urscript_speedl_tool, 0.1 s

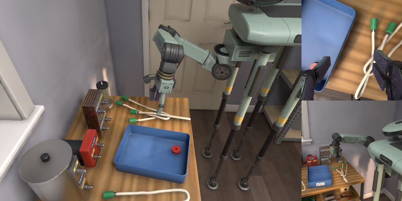R 22 598 663, -21 98 -5, -20 1 98, 78. Base. Camera 774, 0 66 76, 100 1 0

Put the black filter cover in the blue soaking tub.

speedl(in_tool([0.117, 0.237, -0.015, 0.03, 0.26, -0.06]), a=5)
rq_move(89)
set_base([0.000, 0.000, 0.00])
